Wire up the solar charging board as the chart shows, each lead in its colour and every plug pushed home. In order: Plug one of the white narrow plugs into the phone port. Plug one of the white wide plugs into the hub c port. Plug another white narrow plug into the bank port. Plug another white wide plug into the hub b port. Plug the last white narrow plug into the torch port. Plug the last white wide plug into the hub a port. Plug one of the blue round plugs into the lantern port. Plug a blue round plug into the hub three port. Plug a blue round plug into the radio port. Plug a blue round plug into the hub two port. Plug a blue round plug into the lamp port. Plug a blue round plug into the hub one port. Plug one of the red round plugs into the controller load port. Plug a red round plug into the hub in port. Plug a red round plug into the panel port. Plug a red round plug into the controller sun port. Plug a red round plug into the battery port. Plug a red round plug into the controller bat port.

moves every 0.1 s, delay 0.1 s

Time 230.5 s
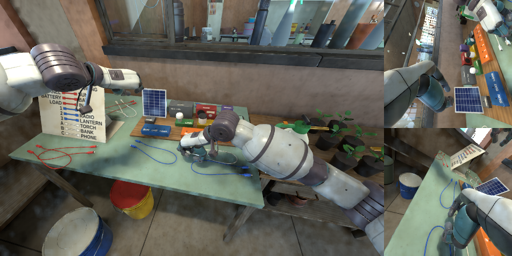C542 R497629344500600500412500547008t524538633i526578635m508554592e617598277 L437567382480568570409513461001t522458651i524427653m509445591e333537267

Lm500500502
R500503500e502498500
R501509500500498500500
R502516500500497501500
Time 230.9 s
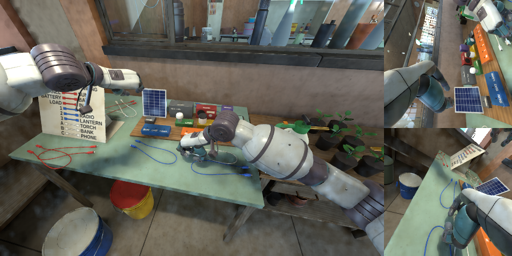C542 R498630344500600500412500547009t524538633i527579635m508554593e618598277 L437567382480568570409513461011t521464653i523420655m509445593e333537266

R502520499500496501500
R502520499501497501500
R502519499501498501500
R501517500
